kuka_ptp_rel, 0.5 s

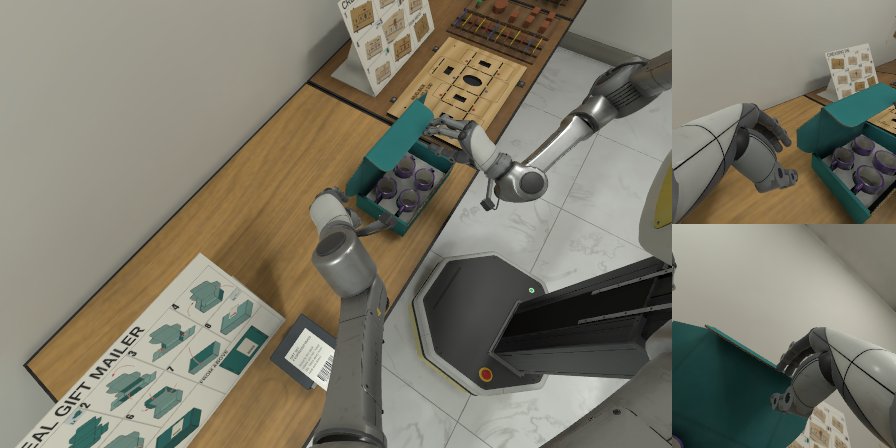R joints 15 28 -79 97 -85 -81 113, 476 -49 928, 91 3 -42, 42 -3 91, 35, tips 14 25 134, 25 75 135, 8 77 135, -11 44 71. L joints 37 77 -80 119 1 -15 106, 516 232 940, -4 -49 -87, -97 21 -7, 36, tips 14 -25 134, 26 -76 135, 6 -77 135, -11 -43 72. Torso joints 835. Base. Camera 332 471 1548, 28 -30 -91, -79 -62 -4

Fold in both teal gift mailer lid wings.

R: PTP_REL {A1 -1.02, A2 15.46, A3 1.97, A4 14.82, A5 13.73, A6 10.97, A7 10.73}
R: GRIP(35.1)
R: SET_index({index_x 0.2, index_y 2.7, index_z 0.2})
R: SET_middle({middle_x 0.1, middle_y 2.5, middle_z 1.0})
L: PTP_REL {A1 -5.95, A2 -2.67, A3 7.75, A4 -3.45, A5 0.48, A6 3.81, A7 4.72}
L: GRIP(36.0)
